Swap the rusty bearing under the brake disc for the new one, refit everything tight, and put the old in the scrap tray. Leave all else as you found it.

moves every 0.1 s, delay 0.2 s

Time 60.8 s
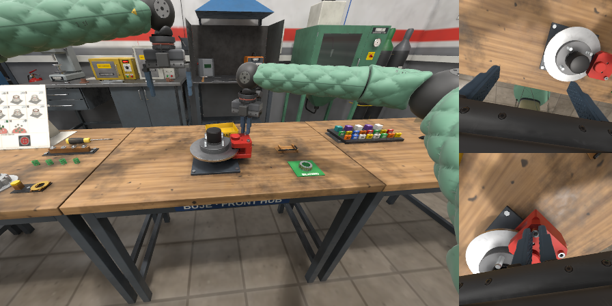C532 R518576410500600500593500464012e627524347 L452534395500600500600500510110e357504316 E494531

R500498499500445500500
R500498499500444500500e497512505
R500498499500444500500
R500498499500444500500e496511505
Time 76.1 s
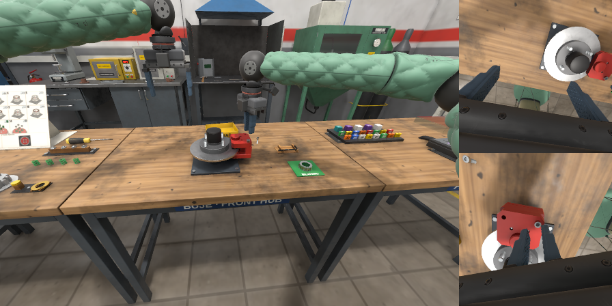C532 R519568395500600500545500411020e633517341 L452534395500600500600500510110e357504316 E494531

R500506499
hold
R500499498
hold
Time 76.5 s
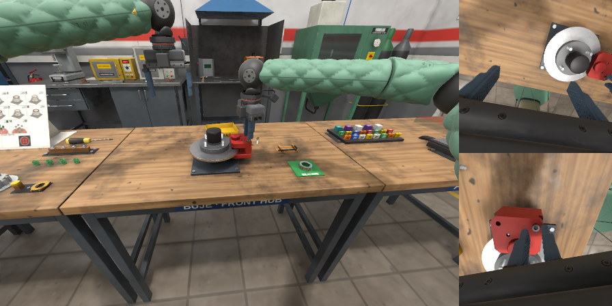C532 R519573394500600500539500408020e634518341 L452535395500600500600500510110e357504316 E494531

hold
hold
R500503500
R500507499
R500508499
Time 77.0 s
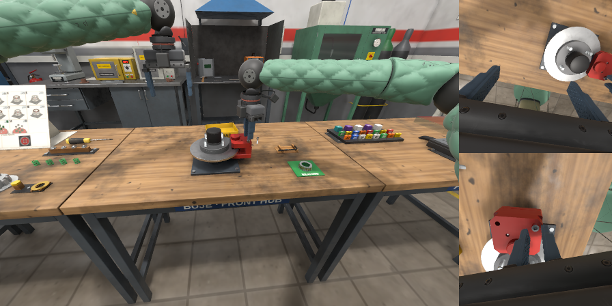C532 R519573394500600500539500408020e634518341 L452534395500600500600500510110e357504316 E494531

R500507499
R500504499
hold
hold
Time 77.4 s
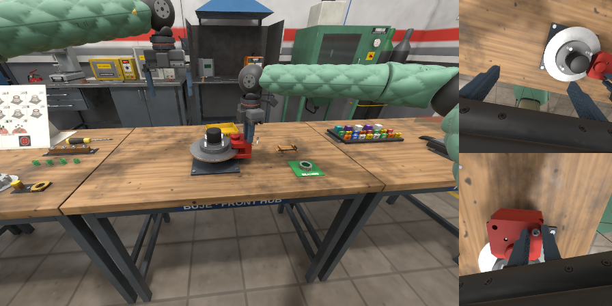C532 R519577394500600500539500408020e634520342 L452534395500600500600500510110e357504316 E494531

R500499499500500500480
hold
hold
hold
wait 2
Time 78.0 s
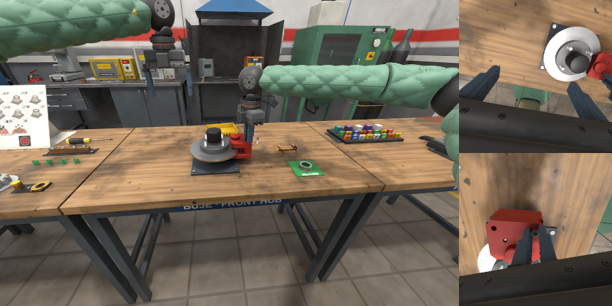C532 R519577394500600500539500408012e634520342 L452534395500600500600500510110e357504316 E494531

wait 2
R500498499500479500500e497506504
R500498499500457500500
R500498499500447500500e497513506
R499498499500446500500
R499498499500448500500e498513506
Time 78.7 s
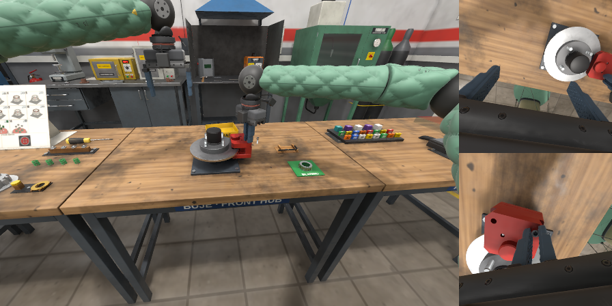C532 R519577394500600500564500423012e634522342 L452534395500600500600500510110e357504316 E494531

R499498500500448500500
R499498500500447500500e497512506
R499498500500447500500
R499498500500447500500e497510505
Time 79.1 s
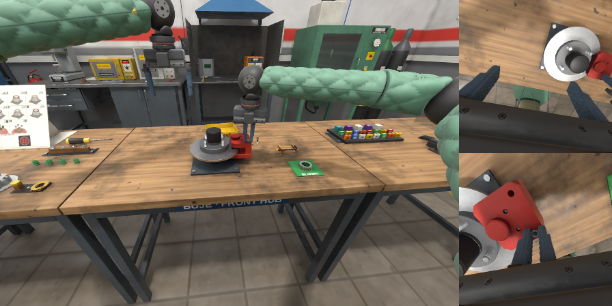C532 R519577394500600500600500490012e634526343 L452534395500600500600500510110e357504316 E494531

R499498500500446501500
R499498499500448501500
R499498499501447500500e497512505
R499498499501447500500
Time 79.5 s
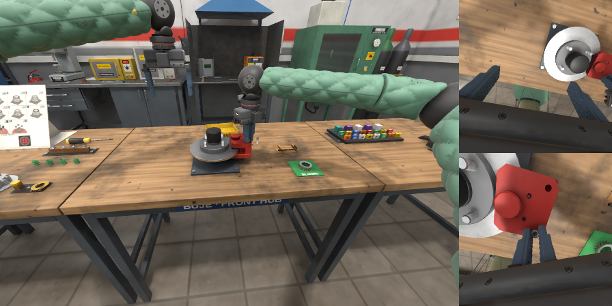C532 R519577394500600500578500562012e634530344 L452534395500600500600500510110e357504316 E494531

R499498499500447500500e496510505
R499498499500447500500
R499498499500447500500e496510505
R499498499500448500500
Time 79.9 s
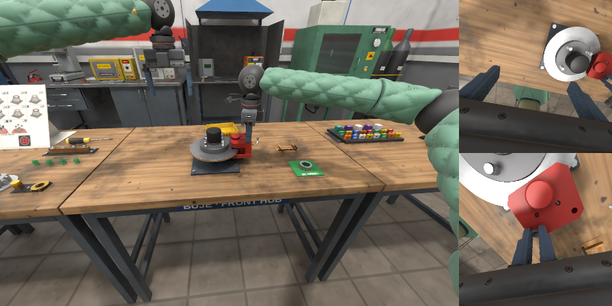C532 R519577394500600500512500599012e635533345 L452534395500600500600500510110e357504316 E494531

R499498499500447500500e496510505
R499498499500446500500
R499498499500447500500e497510504
R499498499500447500500
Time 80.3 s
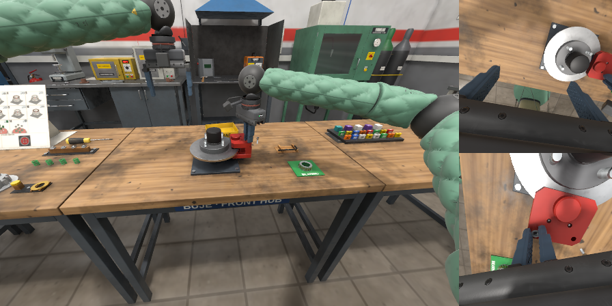C532 R519577394500600500439500580012e634537346 L452534395500600500600500510110e357504316 E494531

R499498499500448500500e496508504
R499498499500446500500
R499498499500446500500
R499498499500447500500e496509504
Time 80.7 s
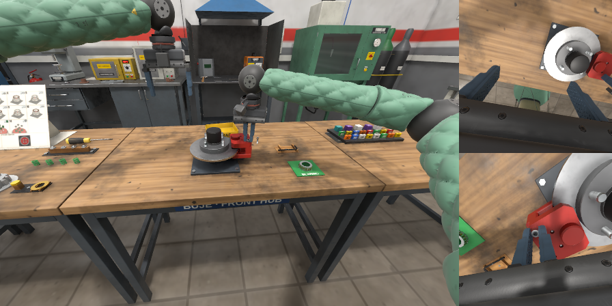C532 R519577394500600500401500515012e634539347 L452534395500600500600500510110e357504316 E494531

R499498499500451500500
R499498499500469501500
R500498499500488501500
R500498499500498500500
